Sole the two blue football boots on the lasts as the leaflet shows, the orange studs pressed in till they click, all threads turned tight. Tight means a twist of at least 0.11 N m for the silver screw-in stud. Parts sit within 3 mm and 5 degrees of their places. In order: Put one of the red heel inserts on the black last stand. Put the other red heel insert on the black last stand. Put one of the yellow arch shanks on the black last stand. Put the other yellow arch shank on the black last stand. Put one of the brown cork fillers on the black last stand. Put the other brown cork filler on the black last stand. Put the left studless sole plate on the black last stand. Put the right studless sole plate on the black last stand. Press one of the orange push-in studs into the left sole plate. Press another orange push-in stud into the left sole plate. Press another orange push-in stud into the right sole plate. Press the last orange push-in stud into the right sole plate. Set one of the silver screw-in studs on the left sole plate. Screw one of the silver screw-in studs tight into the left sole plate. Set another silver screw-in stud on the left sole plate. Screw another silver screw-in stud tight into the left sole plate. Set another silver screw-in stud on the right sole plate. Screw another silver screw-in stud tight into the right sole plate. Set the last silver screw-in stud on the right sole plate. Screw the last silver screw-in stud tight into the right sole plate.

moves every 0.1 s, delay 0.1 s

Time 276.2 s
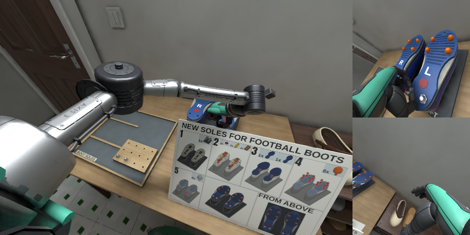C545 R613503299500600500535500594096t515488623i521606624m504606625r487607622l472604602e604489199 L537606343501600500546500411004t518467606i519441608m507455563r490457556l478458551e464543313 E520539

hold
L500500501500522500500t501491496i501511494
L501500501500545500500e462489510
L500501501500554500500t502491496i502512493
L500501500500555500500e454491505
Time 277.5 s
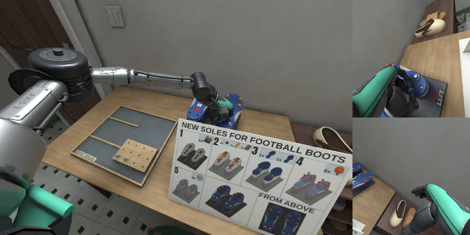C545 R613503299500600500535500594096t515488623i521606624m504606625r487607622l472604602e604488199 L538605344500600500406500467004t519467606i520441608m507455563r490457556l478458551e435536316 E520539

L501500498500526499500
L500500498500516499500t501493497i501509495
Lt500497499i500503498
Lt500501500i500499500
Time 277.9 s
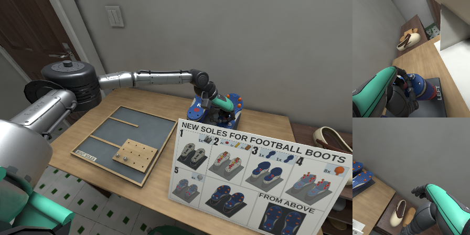C545 R613503299500600500535500594096t515488623i521606624m504606625r487607622l472604602e604488199 L538605344501600501400501505004t519467606i520441608m507455563r490457556l478458551e437543316 E520539

L499500498499500500500t500502500
L500500499499498500500t500503500i500498500
L500501499500485500500t500503501i500498500
L499500499500472501500t500506501i500493500m500500502r500501501l500501501
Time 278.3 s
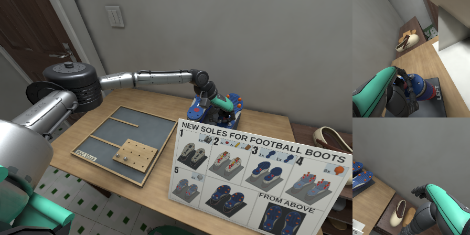C545 R613503299500600500535500594096t515488623i521606624m504606625r487607622l472604602e604488199 L538605344501600500400501505007t519469606i520440608m507455563r490457556l478458551e437543316 E520539

L499499499500465500500t499504500i498493500m500501506r500501502l500500503e493484500
L500499499500462500500m500502507r500502506l500501503e496497499
L500499500500461500500m500501507r500501504l501502506
L500499501500458500500i499500500m499500506r500502506
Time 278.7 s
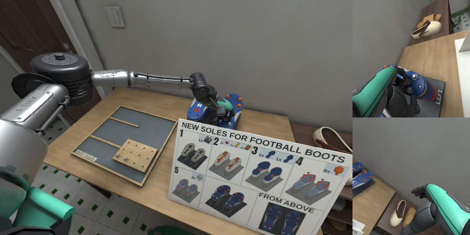C545 R613503299500600500535500594096t515488623i521606624m504606625r487607622l472604602e604488199 L538606344500600500409500459015t518474607i518432608m507456568r490458558l478459553e435539316 E520539

L500500500501452500500r500501505l500500503
L500500500501447500500l500500502
L500499500500445500500m500500501e539506501
L500499500500444501500r500500501
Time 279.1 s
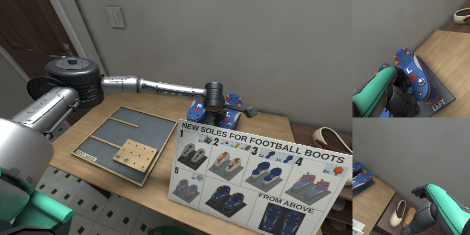C545 R613503299500600500535500594096t515488623i521606624m504606625r487607622l472604602e604489199 L538606344501600500456501410015t518474607i517432608m506456574r490460565l478460558e441541316 E520539

L500500499500444502500l501500501
L500500498500449501500t500496500i500504500e547508491
L500500498500466501500t500495500i501505500
L499499498500483502500i501505500
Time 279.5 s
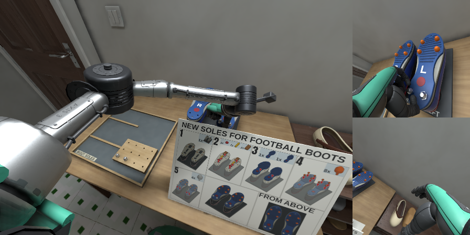C545 R613503299500600500535500594096t515488623i521606624m504606625r487607622l472604602e604488199 L537606344502600500533500406014t518474607i517433608m506457574r490460566l479461559e460544314 E520539

Lt500497500i501505500
Li500505500
L500500500t500498500i500505500
L500500500500506500500t500498500i500501500
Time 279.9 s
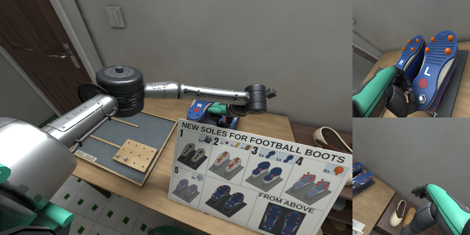C545 R613503299500600500535500594096t515488623i521606624m504606625r487607622l472604602e604488199 L537606343501600501547500412006t518469607i518439608m506457574r490460566l479461559e464545313 E520539

L500500500500526500500t500499498i500503498
L500500501500546500500t500496497i501507496m500500498r500500498l500500498
L500500500500554500500t501492495i502511494m500500497r500500497e453489508
L500500500499555499500t501491496m500500497l501500497
